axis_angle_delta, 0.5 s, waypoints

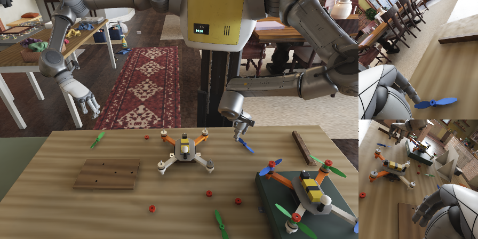R 492 -402 1038, 0 0 -100, 18 98 0, 39, tips 14 23 134, 26 78 135, 7 78 135, -11 43 71. L 273 186 912, 0 -1 -100, 95 -31 0, 25, tips 14 -23 134, 16 -81 136, 7 -47 80, -11 -43 71. Base. Camera 1029 220 1532, -74 -31 -59, -37 93 -3

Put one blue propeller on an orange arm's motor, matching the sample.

right position: 0.0 0.0 0.0; gripper: 3.9; thumb: 0.0 0.0 0.0; middle: 0.0 0.0 0.0; ring: 0.0 0.0 0.0
left position: -4.7 2.4 -4.4; rotation: 0.03 0.00 -1.00 25.1; gripper: 1.4; thumb: 0.1 -0.9 -0.1; index: 0.1 1.2 -0.2; middle: 0.0 0.0 -0.1; ring: 0.0 0.0 -0.1
base: 0.0 0.0 0.0
